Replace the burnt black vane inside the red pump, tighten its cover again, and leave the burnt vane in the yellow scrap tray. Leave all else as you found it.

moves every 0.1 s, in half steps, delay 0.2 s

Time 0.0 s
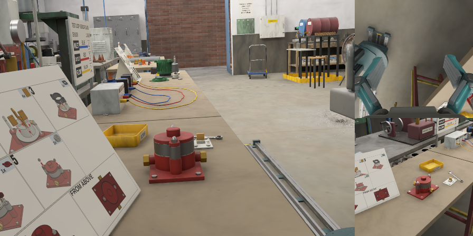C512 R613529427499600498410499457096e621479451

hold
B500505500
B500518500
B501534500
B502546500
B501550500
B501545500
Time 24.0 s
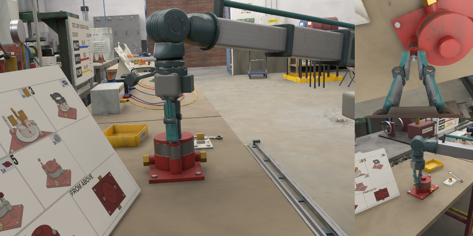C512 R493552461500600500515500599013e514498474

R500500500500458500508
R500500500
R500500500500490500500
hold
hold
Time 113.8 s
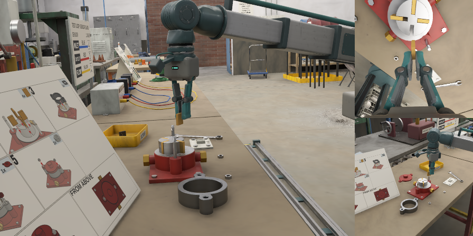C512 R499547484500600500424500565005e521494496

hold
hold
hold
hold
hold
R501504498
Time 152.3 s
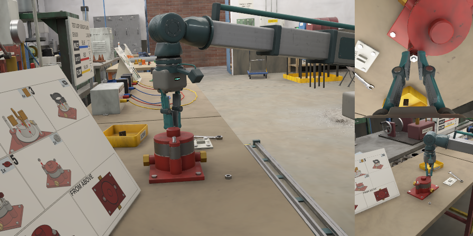C512 R492552490500600500415500448012e515499500

R500500500500648500500
R500500500500636500500
R500500500500620500500
R500500500500592500500
R500500500500568500510
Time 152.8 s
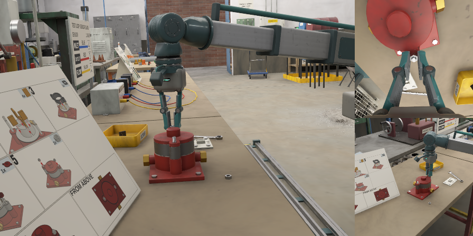C512 R492552490500600500406500534012e514499500

R500500500500540500509
R500500500500522500500
hold
hold
hold
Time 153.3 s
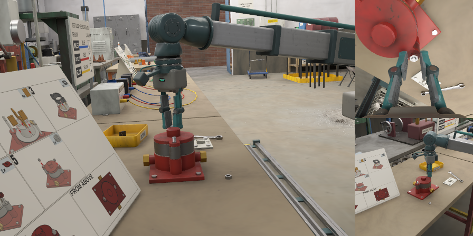C512 R492552490500600500426500567022e514499500

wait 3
R500500500500468500500
R500500500500434500500
R500500500500396500500
R500500500500372500500
R500500500500360500500
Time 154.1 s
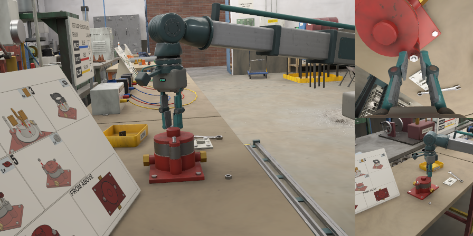C512 R492552490500600500418500557022e514499500

R500500500500354500500
R500500500500352500500
R500500500500350500500
R500500500500350500500
R500500500500350500500
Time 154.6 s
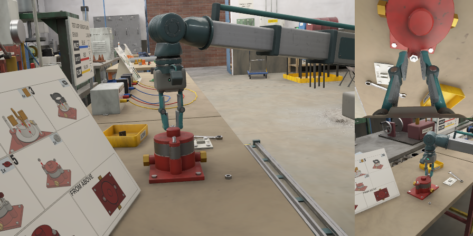C512 R492552490500600500409500459022e515499500

R500500500500350500500
R500500500500350500500
R500500500500350500500
R500500500500350500500
R500500500500350500500
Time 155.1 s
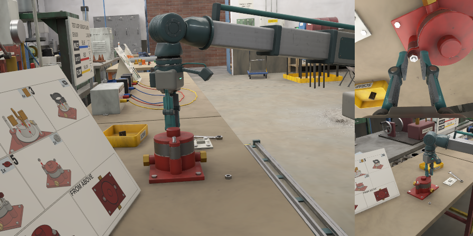C512 R492552490500600500489500401022e515499500

R500500500500350500500
R500500500500350500500
R500500500500350500500
R500500500500350500500
R500500500500350500500
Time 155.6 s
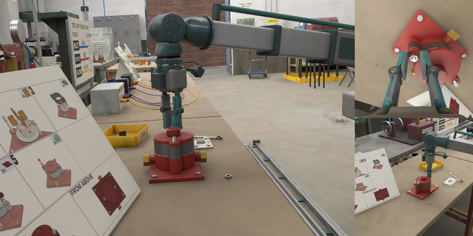C512 R492552490500600500579500439022e515499500

R500500500500350500500
R500500500500350500500
R500500500500350500500
R500500500500352500500
R500500500500364500500
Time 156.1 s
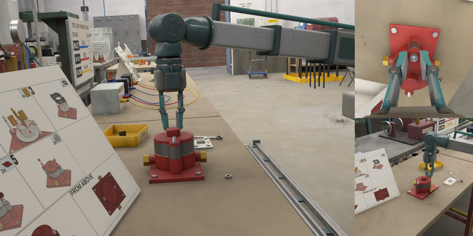C512 R492552490500600500593500537022e515499500

R500500500500380500500
R500500500500408500500
R500500500500432500485
R500500500500460500500
R500500500500478500500
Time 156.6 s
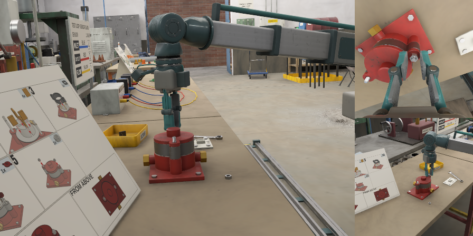C512 R492552490500600500535500594022e515499500

hold
hold
hold
hold
hold
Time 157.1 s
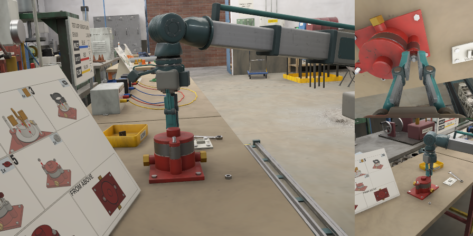C512 R492552490500600500521500598013e515499500

hold
R500500500500532500500
R500500500500566500500
R500500500500604500500
R500500500500628500500
R500500500500640500500
R500500500500646500500
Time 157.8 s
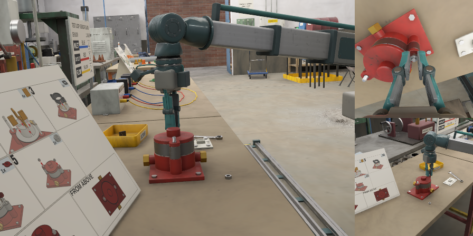C512 R492552490500600500555500584012e515499500

R500500500500648500500
R500500500500650500500
R500500500500650500500
R500500500500650500500
R500500500500650500500
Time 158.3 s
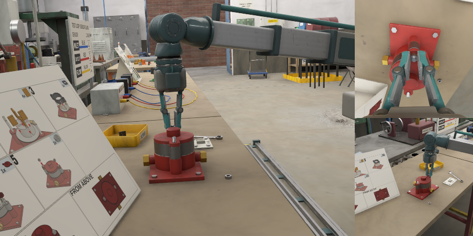C512 R492552490500600500600500498012e515499500

R500500500500650500500
R500500500500650500500
R500500500500650500500
R500500500500650500500
R500500500500650500500
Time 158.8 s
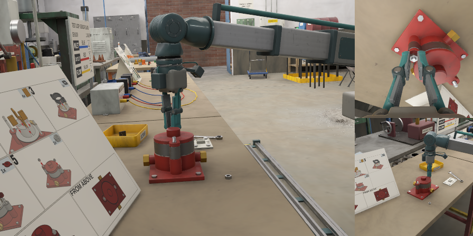C512 R492552490499600500550500413012e515499500

R500500500500650500500
R500500500500650500500
R500500500500650500500
R500500500500650500500
R500500500499650502500
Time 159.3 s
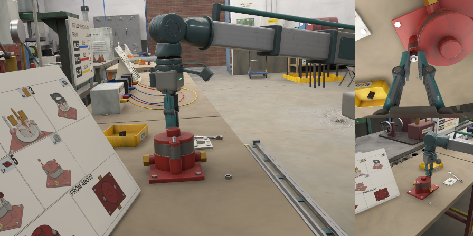C512 R492552490500600501451501413012e515499500

R500500500499650502500
R500500500499650502500
R500500500500648500500
R500500500500636500500
R500500500500620500500
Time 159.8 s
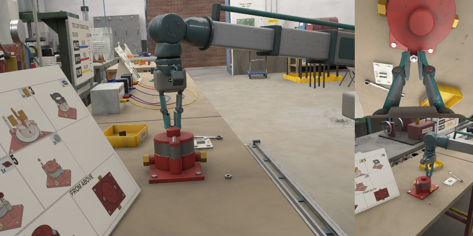C512 R492553490500600500400500497012e515499500

R500500500500592500500
R500500500499568502510
R500500500499540502509
R500500500500522500500
hold
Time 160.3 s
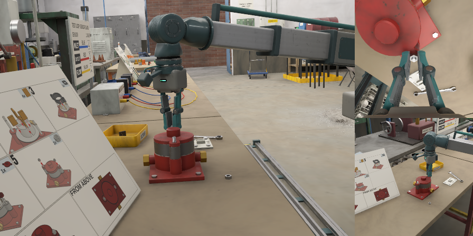C512 R492553490500600500420500560012e515499500

hold
hold
hold
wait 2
R500500500500468500500
R500500500500434500500
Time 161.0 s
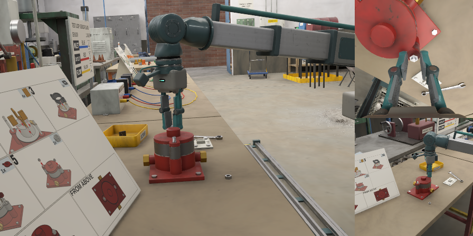C512 R492553490500600500426500567022e515499500

R500500500500396500500
R500500500500372500500
R500500500500360500500
R500500500500354500500
R500500500500352500500
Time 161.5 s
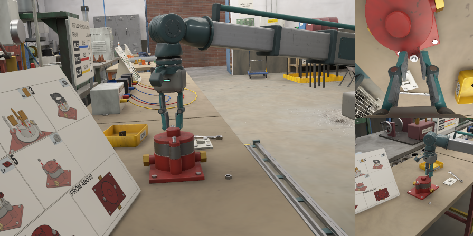C512 R492553490500600500402500518022e515499500

R500500500500350500500
R500500500500350500500
R500500500500350500500
R500500500500350500500
R500500500500350500500
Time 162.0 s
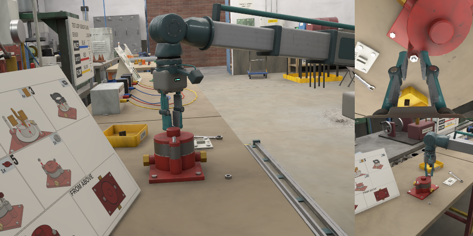C512 R492553490500600500441500419022e515499500

R500500500500350500500
R500500500500350500500
R500500500500350500500
R500500500500350500500
R500500500500350500500
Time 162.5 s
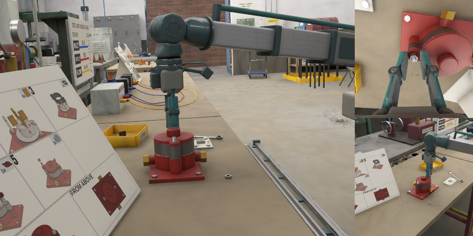C512 R492553490500600500539500408022e515499500

R500500500500350500500
R500500500500350500500
R500500500500350500500
R500500500502350501500
R500500500502350501500
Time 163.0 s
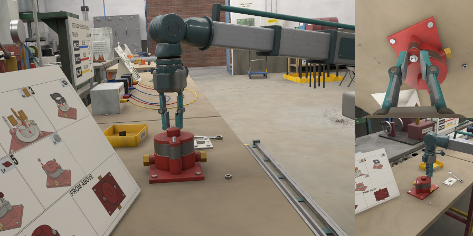C512 R492553490500600499599500486022e515499500

R500500500500350500500
R500500500500352500500
R500500500500364500500
R500500500500380500500
R500500500500408500500
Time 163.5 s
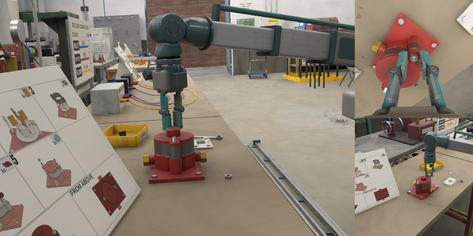C512 R492553490500600500571500571022e515499500

R500500500500434500485
R500500500500460500500
R500500500500478500500
hold
hold
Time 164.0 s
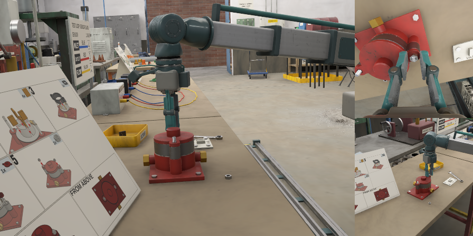C512 R492553490500600500523500597014e515499500

hold
hold
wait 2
R500500500500532500500
R500500500500566500500
R500500500500604500500
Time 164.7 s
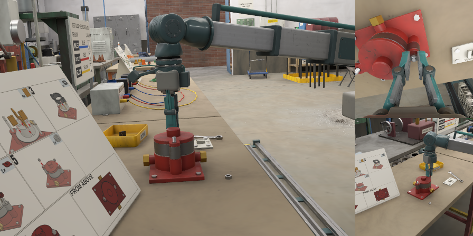C512 R492553490500600500521500598013e515499500

R500500500500628500500
R500500500500640500500
R500500500500646500500
R500500500500648500500
R500500500500650500500
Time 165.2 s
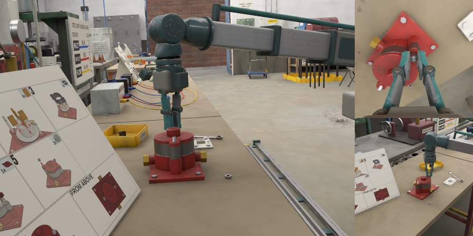C512 R492553490500600500583500556012e515499500

R500500500500650500500
R500500500500650500500
R500500500500650500500
R500500500500650500500
R500500500500650500500
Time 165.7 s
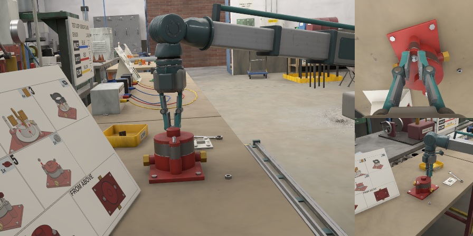C512 R492553490500600500591500458012e515499500

R500500500500650500500
R500500500500650500500
R500500500500650500500
R500500500500650500500
R500500500499650502500
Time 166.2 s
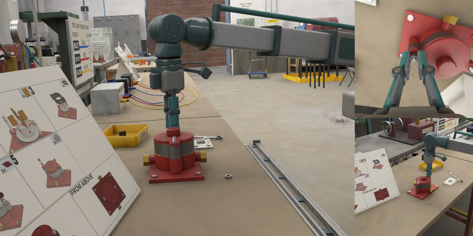C512 R492553490500600500511500401012e515499500

R500500500500650500500
R500500500500650500500
R500500500500650500500
R500500500500650500500
R500500500500650500500
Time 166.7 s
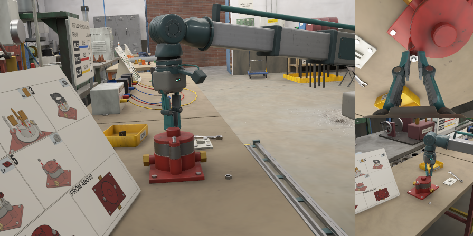C512 R492553490500600500420500439012e515499500

R500500500499648502500
R500500500499636502500
R500500500500620500500
R500500500500592500500
R500500500500566500510
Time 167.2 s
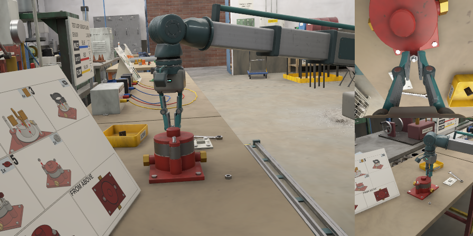C512 R492553490500600500406500534012e515499500

R500500500500540500509
R500500500500522500500
hold
hold
hold
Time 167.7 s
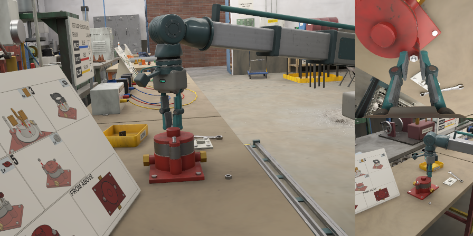C512 R492553490500600500426500567022e515499500

hold
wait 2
R500500500500468500500
R500500500500434500500
R500500500500396500500
R500500500500374500500
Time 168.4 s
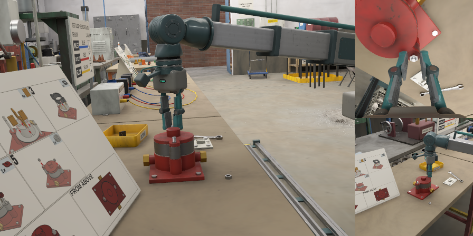C512 R492553490500600500418500557022e515499500

R500500500500360500500
R500500500500354500500
R500500500500350500500
R500500500500350500500
R500500500500350500500
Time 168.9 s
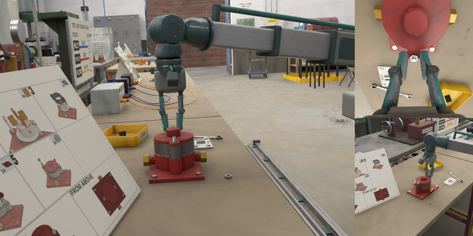C512 R492553490500600500405500468022e515499500

R500500500500350500500
R500500500500350500500
R500500500500350500500
R500500500500350500500
R500500500500350500500
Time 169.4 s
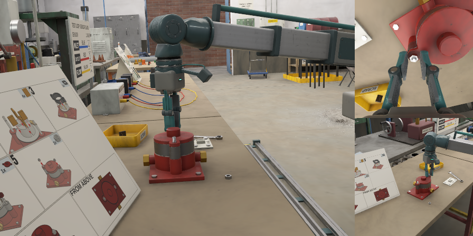C512 R492553490500600500479500402022e515499500

R500500500500350500500
R500500500500350500500
R500500500500350500500
R500500500500350500500
R500500500500350500500
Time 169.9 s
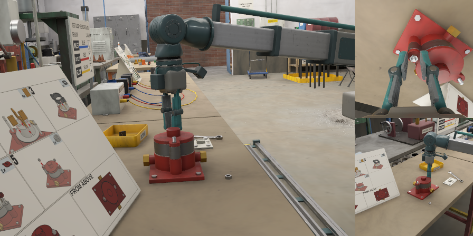C512 R492553490500600500573500432022e515499500

R500500500500350500500
R500500500500350500500
R500500500500350500500
R500500500499350502500
R500500500499352502500
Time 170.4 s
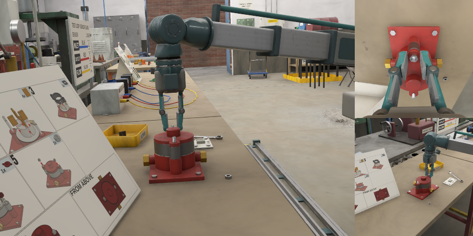C512 R492553490500600500596500527022e515499500

R500500500500364500500
R500500500500382500500
R500500500500408500500
R500500500500434500485
R500500500500458500500
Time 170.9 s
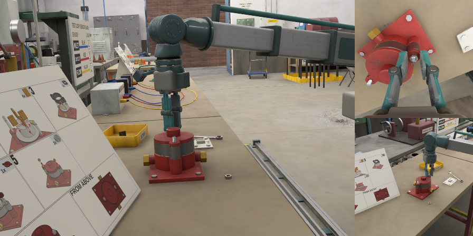C512 R492553490500600500539500592022e515499500

hold
hold
hold
hold
hold
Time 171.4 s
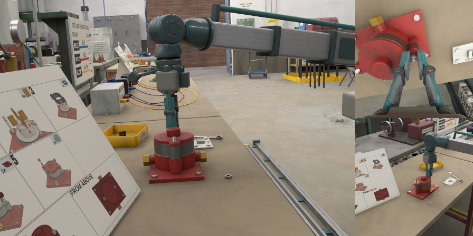C512 R492553490500600500522500598013e515500500

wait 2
R500500500500532500500
R500500500500568500500
R500500500500608500500
R500500500500632500500
R500500500500646500500
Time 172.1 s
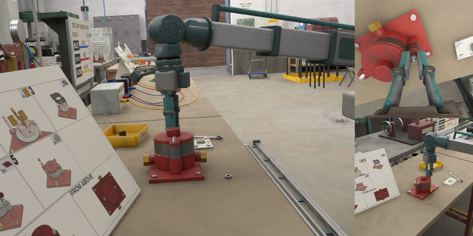C512 R492553490500600500548500588012e515500500

R500500500500652500500
R500500500500654500500
R500500500500656500500
R500500500500656500500
R500500500500656500500
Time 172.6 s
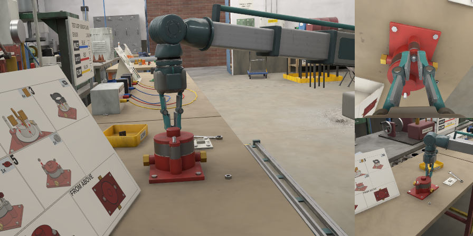C512 R492553490500600500600500504012e515500500

R500500500500656500500
R500500500500656500500
R500500500500656500500
R500500500500656500500
R500500500500656500500
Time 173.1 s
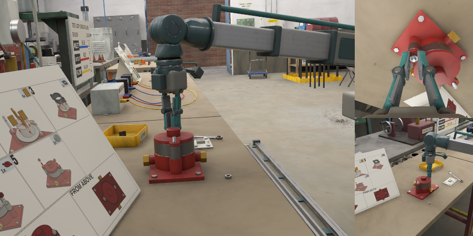C512 R492553490499600500551500414012e515500500

R500500500500656500500
R500500500500656500500
R500500500500656500500
R500500500500656500500
R500500500500654500500
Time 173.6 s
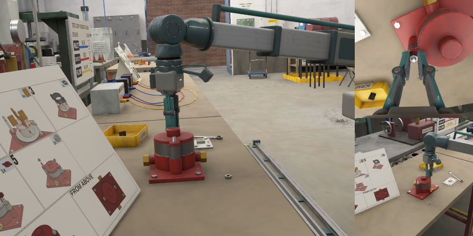C512 R492553490500600500449500414012e515500500

R500500500500642500500
R500500500500624500500
R500500500500598500500
R500500500500572500500
R500500500500550500500
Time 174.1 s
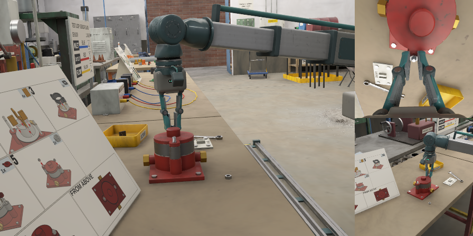C512 R492553490500600500401500490012e515500500

R500500500500538500500
R500500500500530500500
R500500500500526500500
R500500500500526500500
R500500500500526500500
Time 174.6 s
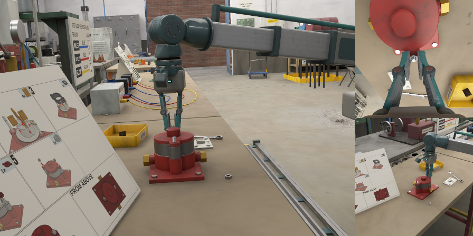C512 R492553490500600500402500518012e515500500

R500500500500522500500
R500500500500492500500
hold
hold
hold
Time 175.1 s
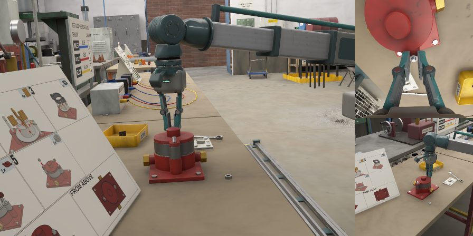C512 R492553490500600500403500524013e514500500

hold
R500500500500498500510
R500500500500500500500
hold
hold
